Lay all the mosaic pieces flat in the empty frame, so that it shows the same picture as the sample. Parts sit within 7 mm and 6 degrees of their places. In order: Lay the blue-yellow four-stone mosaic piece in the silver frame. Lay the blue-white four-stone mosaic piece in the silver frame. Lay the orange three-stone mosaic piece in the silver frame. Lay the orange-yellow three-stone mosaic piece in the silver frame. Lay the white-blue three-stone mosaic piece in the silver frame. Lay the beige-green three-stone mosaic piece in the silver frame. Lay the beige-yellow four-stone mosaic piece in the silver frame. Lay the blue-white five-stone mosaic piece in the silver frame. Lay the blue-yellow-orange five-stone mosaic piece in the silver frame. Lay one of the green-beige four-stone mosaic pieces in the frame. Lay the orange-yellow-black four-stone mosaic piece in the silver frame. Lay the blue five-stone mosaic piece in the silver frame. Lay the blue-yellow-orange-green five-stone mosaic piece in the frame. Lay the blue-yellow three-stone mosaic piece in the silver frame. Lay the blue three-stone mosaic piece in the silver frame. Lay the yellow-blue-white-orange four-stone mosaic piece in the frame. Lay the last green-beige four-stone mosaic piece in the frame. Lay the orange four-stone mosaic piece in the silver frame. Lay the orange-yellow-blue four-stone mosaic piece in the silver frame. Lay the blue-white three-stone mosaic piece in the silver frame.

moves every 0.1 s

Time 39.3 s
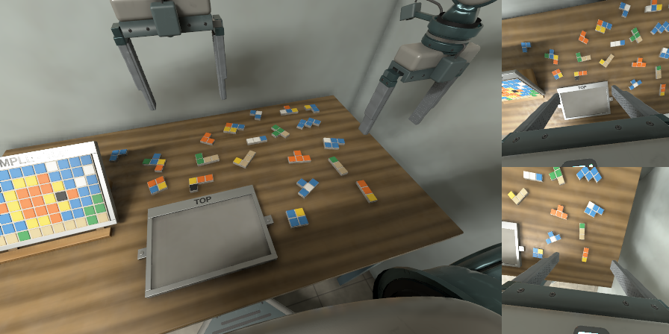C550 R581579348500600500596500526128e637491288 L468560344500600500596500527128e393515309 E485550

R499499499 L499499499
R499497499 L499498499
R499494499e499495502 L499494498e501496501
R500489498e499490502 L500489498e501491501
R500483498e499484502 L500483498e501485501
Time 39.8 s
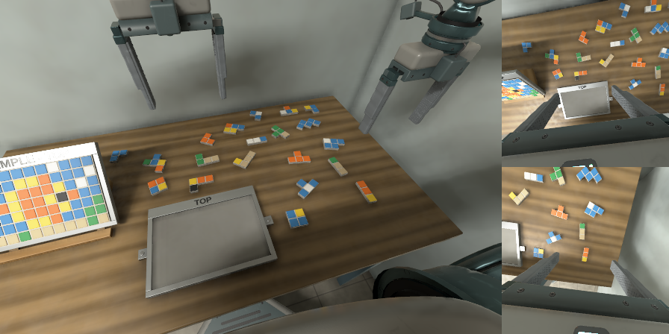C550 R581579348500600500596500526128e637490288 L468560344500600499596500527128e394514309 E485550

R500478498e499479502 L499479498e501481501
R499473499e499476502 L499474499e501477501
R499468499e498473501 L499469499e502473500
R499470499e498474501 L499470499e502474500
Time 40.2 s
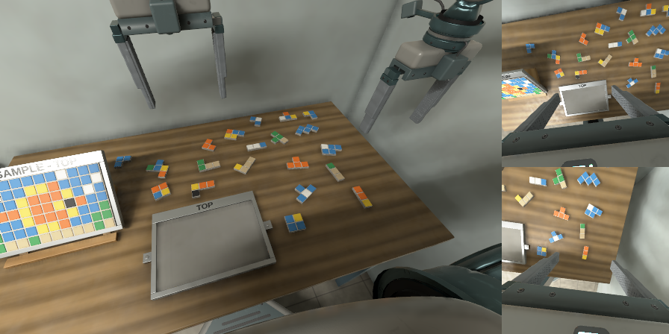C550 R581578348499600500597500526128e637490287 L468559344500600499596500527128e394514309 E485550

R500474498e499476502 L499474498e501477501
R500475498e499476503 L499475498e501477501
R499474499e499475503 L499474499e501476501
R499474499e499475503 L499475499e501476501
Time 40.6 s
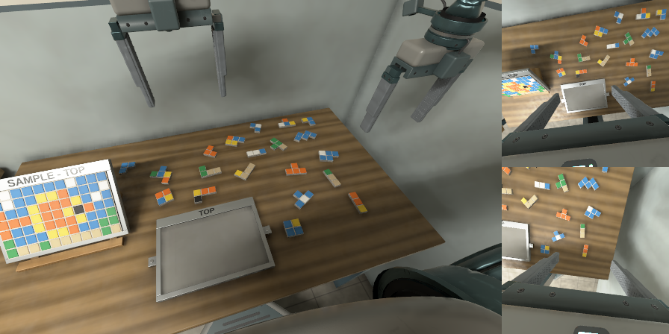C550 R581577348500600500597500526128e637490287 L468559344500600499596500527128e394514309 E485550

R499474498e499475503 L499474498e501476501
R499474498e499474502 L499474498e501475501
R499474499e499474503 L499474498e501476501
R499473499e499474503 L499474499e501476501
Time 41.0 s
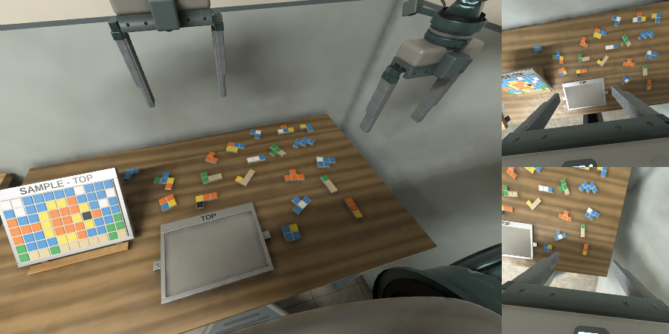C550 R581578348500600500596500526128e637490287 L468559344500600499596500527128e394514309 E485550

R499473499e499474502 L499473499e501475501
R500474498e499475502 L499474499e501476501
R500474498e499475502 L499474498e501476501
R499473498e499475502 L500474498e501476501
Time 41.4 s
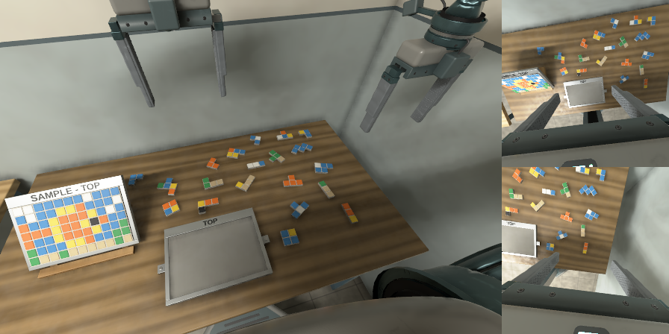C550 R581578348500600500597500526128e637490287 L468559344500600499596500527128e394514309 E485550

R499474499e499475503 L499475498e501476501
R499474499e498475503 L499474498e501476501
R499475499e499475503 L499475499e501477501
R499474498e499475502 L499474499e501476501
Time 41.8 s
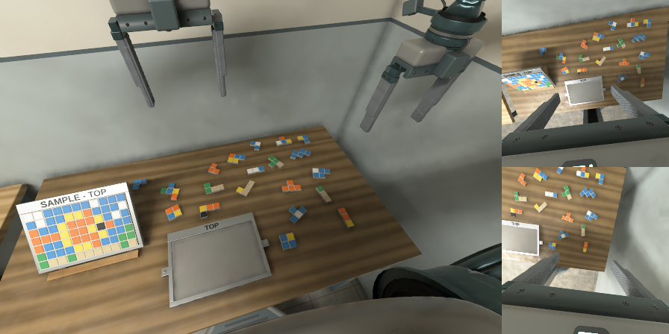C550 R581577348500600500597500526128e637490287 L468558344500600499596500527128e394514309 E485550

R499475498e499475503 L499475498e501476501
R500474498e499475502 L499474498e501476501
R500474498e499475503 L499475498e501477501
R499475498e499475503 L499476498e501477501
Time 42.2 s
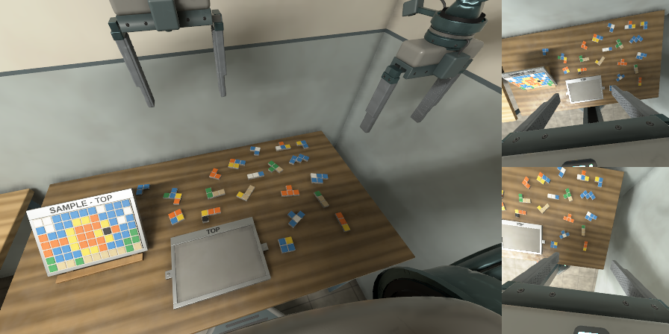C550 R581578348500600500597500526128e637490287 L468559344500600499596500527128e394514309 E485550

R499479499e499476505 L499480498e500479502
R499485499e499481505 L499485499e500484502
R499491499 L499491499
R499495498
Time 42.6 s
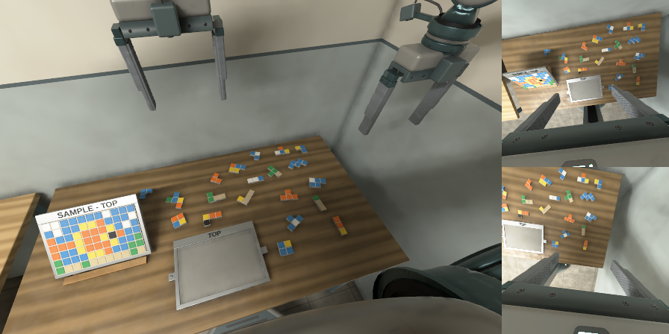C550 R581580348500600500597500526128e637491288 L468561344500600499596500527128e393515309 E485550

hold
hold
hold
hold
B500500499
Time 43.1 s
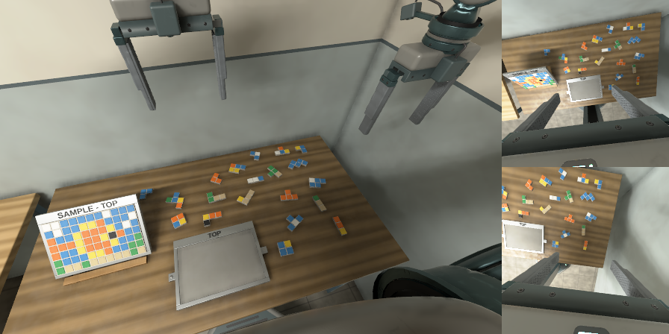C550 R581579348500600500597500526128e637490288 L468560344500600499596500527128e393515309 E485550

B500500490
B500499473
B501498456
B501498445
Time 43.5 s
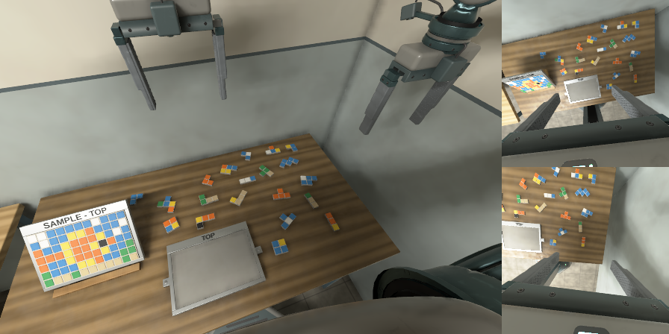C550 R581579348500600500596500526128e640490285 L468560344500600499596500527128e397515311 E485550

B501498440
B501497442
B501498452
R497498498 B500499468
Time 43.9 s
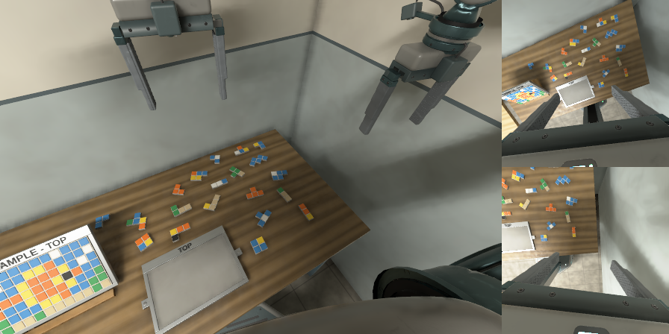C550 R581579348499600500597501526128e638491285 L468560344500600499596500527128e394515311 E485550

L496499498 B500500486
hold
hold
hold
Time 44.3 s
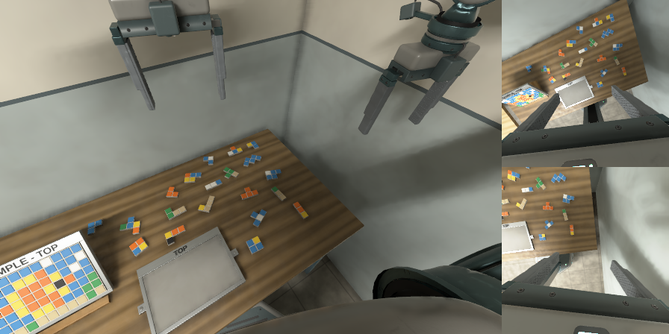C550 R580579348500600500596500526128e638490288 L467560344500600499596500527128e394515309 E485550

hold
hold
hold
hold
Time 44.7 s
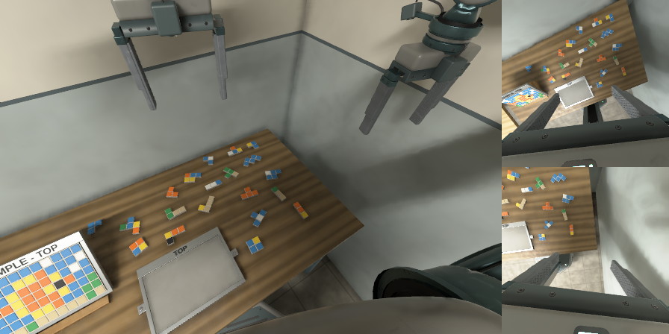C550 R581579348499600500597501526128e637491287 L468560344500600499596500527128e393515309 E485550

hold
hold
hold
hold
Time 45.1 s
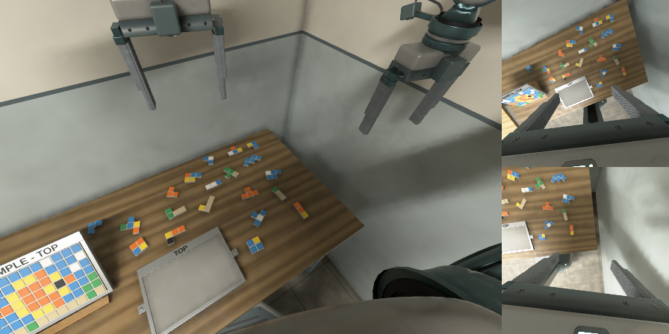C550 R581579348500600500596500526128e638490288 L468560344500600499596500527128e394515309 E485550

E502501
L499499498 E519509
E546522
E573534
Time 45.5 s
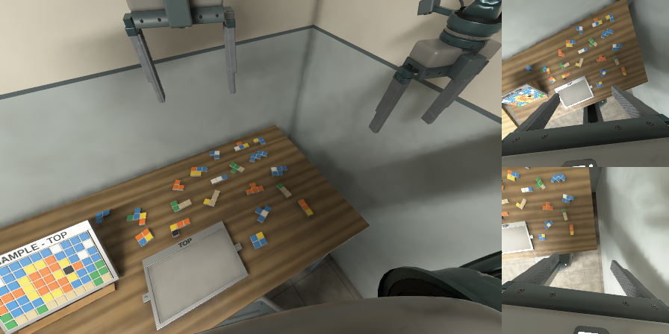C552 R589579342499600500598500519128e641490278 L476560346500600499598500520128e399514317 E489552

E584540
E574535
hold
hold
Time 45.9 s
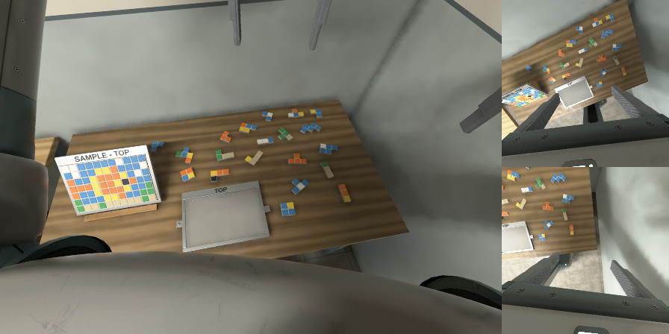C561 R619576312500600500599500488128e648487234 L513557351500600499599500489128e431511346 E507561

hold
hold
hold
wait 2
B499502497
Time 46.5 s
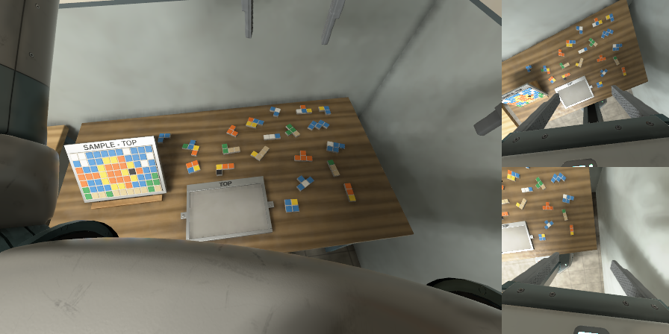C561 R621576309500600500599500485128e648487231 L516557351500600499599500486128e434511348 E509562

B497510486
B495521469
B493530456
B492530455
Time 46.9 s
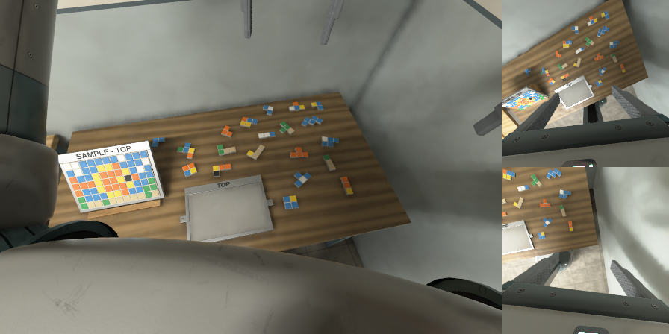C562 R620576309499600500599501485128e647487230 L515557350499600499599500486128e431511348 E509562

B494523466
B497511485
hold
hold
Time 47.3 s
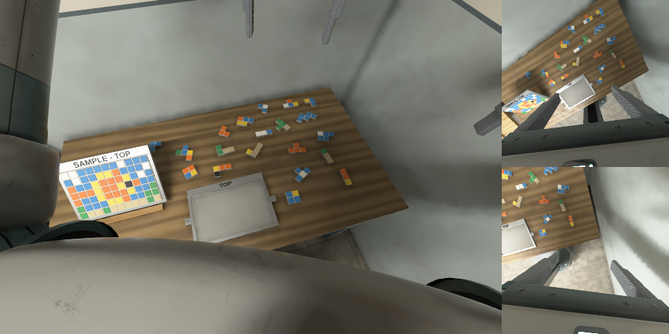C561 R621575309500600501599500485128e651487233 L516556351500600500599500486128e436512350 E509562

hold
hold
hold
hold
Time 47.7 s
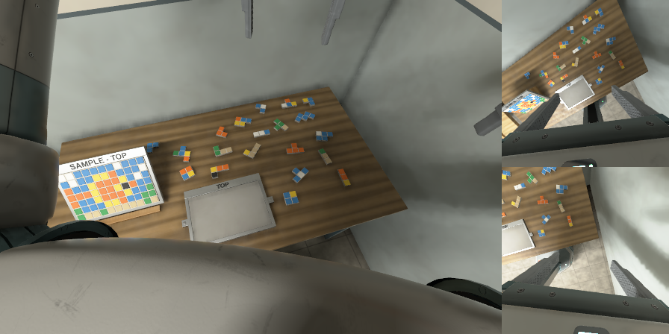C562 R620576309499600500599501485128e648487230 L515557350499600499599500486128e433511348 E509562

hold
hold
hold
hold
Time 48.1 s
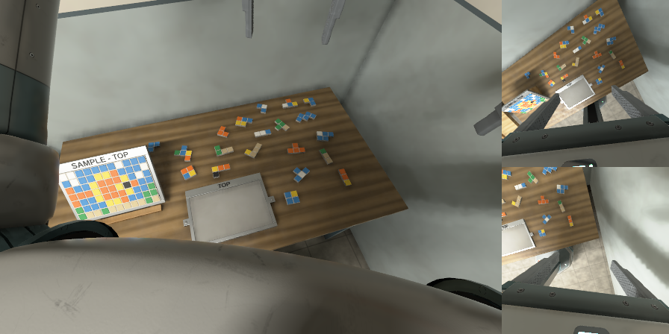C561 R621576309500600500599500485128e649487231 L516557351500600499599500486128e434511348 E509562

hold
hold
R498499498
R501501498500501500500
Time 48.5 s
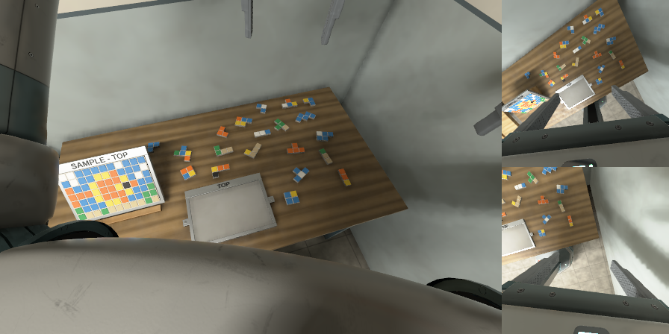C561 R621576309500600500599500485128e648487231 L515557350500600500599500486128e433511348 E509562

R505504497500503501500
R509506496501506501500
R512508494501507502500
R514511492502509502500
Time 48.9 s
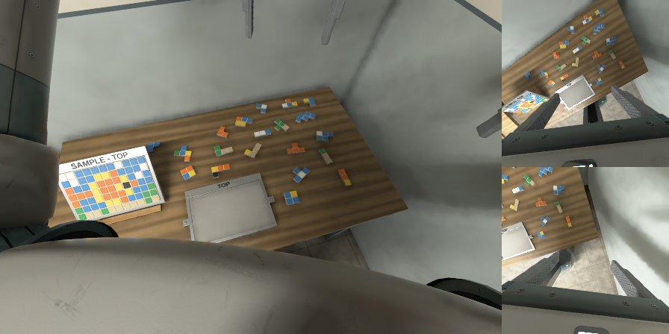C561 R624578308498600501598502480128e650490228 L516557351500600499599500486128e434511348 E509562

R515515491502510503500e513524487
R516520490501512503500e515529487
R517524490501513504500e516534487
R516529490500513504500e516537488
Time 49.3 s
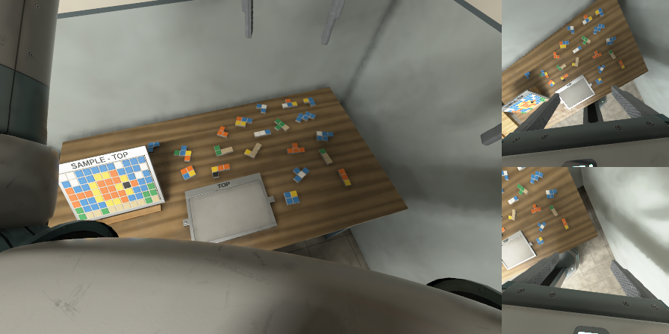C561 R630585305494600503594507466128e656500222 L516557351500600500599500486128e434511349 E509562

R514534490500514505500e516542487
R510538491500514506500e516547490
R506542493499514506500e516551492
R500546495499513507500e514554497
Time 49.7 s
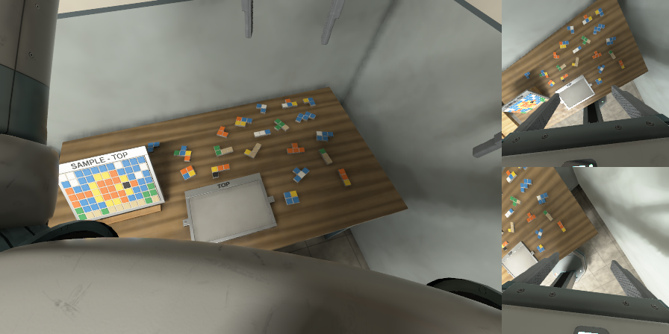C561 R634597303488599505587513453128e661516217 L516557351500600499599500486128e433511348 E509562

R494551497498513507500e513560501
R487553501497512507500e512565506
R480555505496510507500e510568514
R472555509496508507500
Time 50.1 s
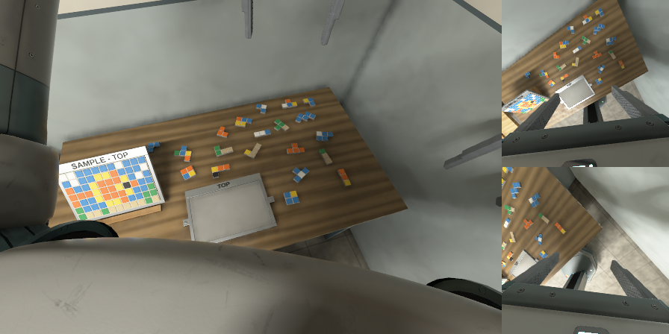C561 R631618303478597504576520438128e665537219 L515557351500600500599500486128e433512349 E509562

R466555512496507506500e503566527
R460552516496505505500e499563533
R454549519496503504500e496558539
R449545521496501503500e493553544
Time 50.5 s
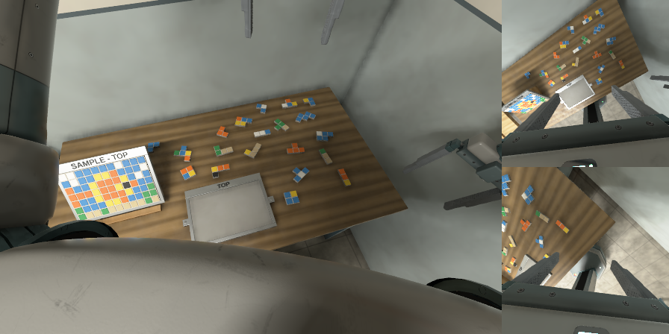C561 R620635308472596501570521432128e665559229 L515557351500600500599500486128e433511348 E509562

R446542522496500501500e490547549
R445537523497498500500e486542553
R445532524498497498500e483536556
R446528523498496497500e481530557
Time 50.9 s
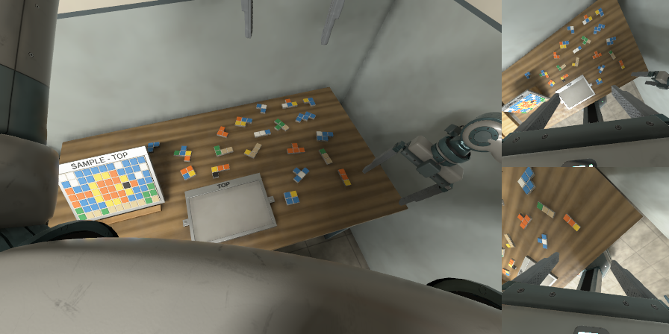C561 R599652317470595495571518432128e661575247 L515557351500600500599500486128e433511348 E509562

R447524522499495496500e479522559
R450519521500494495500e477516558
R454515521501494493500e476511557
R458513519502494492500e475507554
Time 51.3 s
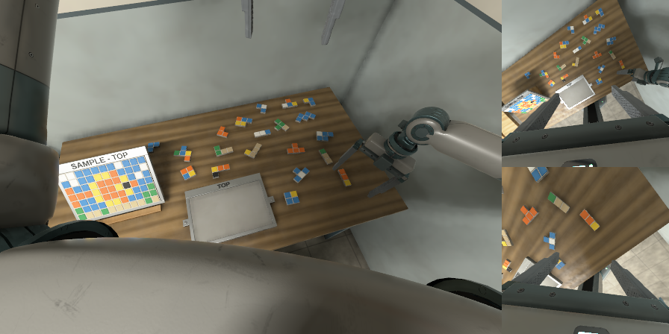C562 R581660325477597492576513437128e653581267 L516557350500600500599500486128e434511348 E509562

R462510518502494492500e475501552
R467508517503495492500e475497548
R472506516503495492500e476495543
R476504514504495492500e477494539
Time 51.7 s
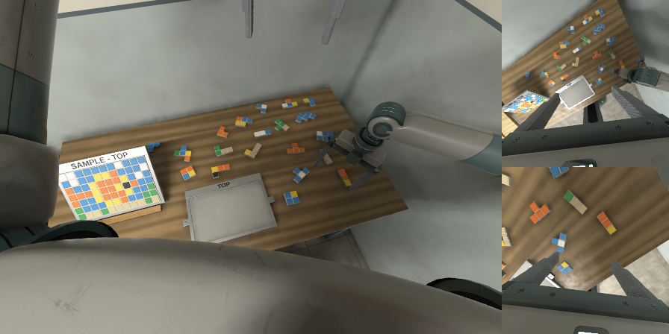C562 R569663331487599494581507442128e644581285 L516557350500600500599500486128e434511348 E509562

R480502513504495493500e479493534
R483501511504496494500e480492530
R487500510503496494500e483492525
R489500508503497495500e485493521
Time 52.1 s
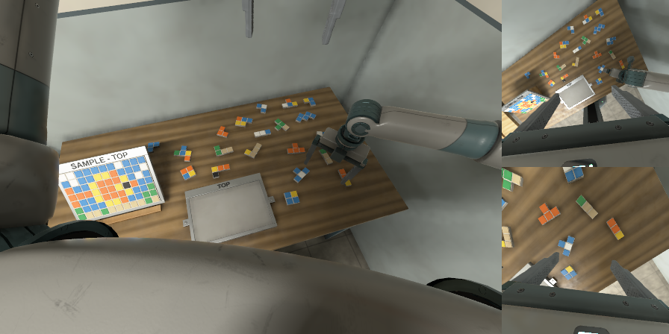C562 R563664336496600498585502447128e638578295 L516557350500600500599500486128e434511348 E509562

R492500506502498496500e488495516
R494499504502499497500e492496511
hold
hold
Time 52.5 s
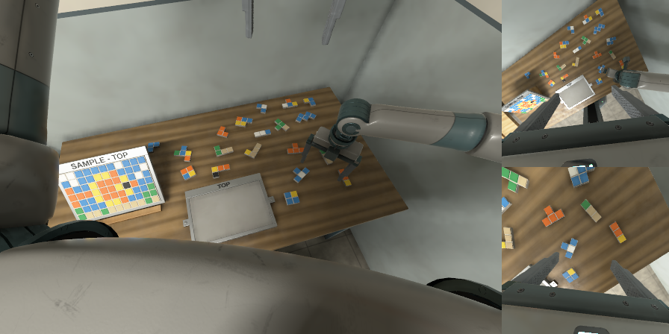C562 R561664338500600500586500449128e634576300 L516557350500600499599500486128e434511348 E509562

hold
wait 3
R498499498
hold
hold
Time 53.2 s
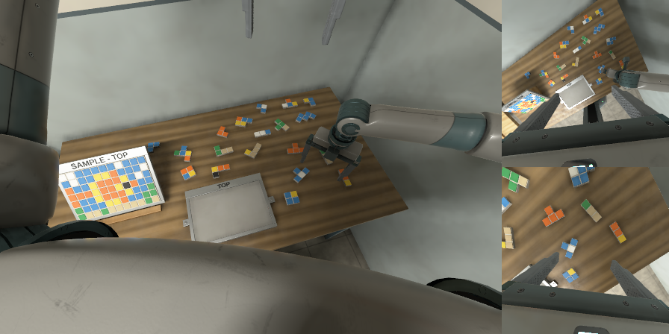C562 R561664338500600500586500449128e634576300 L516557350500600499599500486128e434511348 E509562

hold
R509499497 L501509496500499500460e500499500
R521499496 L503522493500498500460e499498499
R538499493 L507541487500497500460e502508503
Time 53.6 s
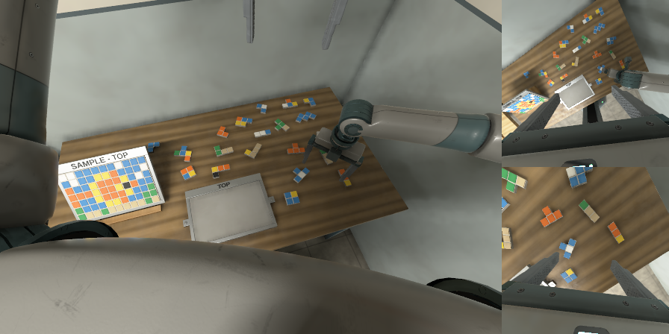C562 R563664337500600500586500449128e637576298 L516559350500600499599500487128e434511348 E509562

R548499491 L511556483500496500500e506521507
R544498492 L513567479500495500500
R532499494 L514572479500494499460
R516499497 L513574478500494499473
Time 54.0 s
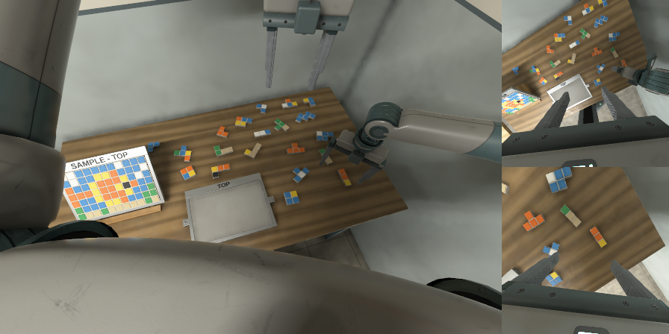C561 R578664335500600500586500449128e645572288 L521582343499600500600501493079e436519351 E509562

R505499499 L512574479500495499500e517550510
L512574478500495499500e520553508
L513573478500494499500
L514573478500494499500
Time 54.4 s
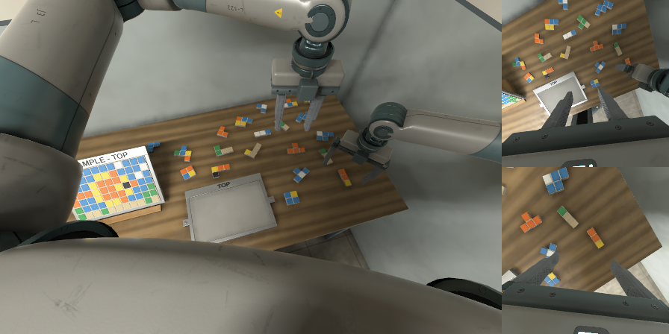C562 R580664335500600500586500449128e646572286 L526609336500600500600500500062e443537354 E509562

L514573478500494499500
L513573478500495500500
R499499499 L513573479500494500500
L513574479500494499500
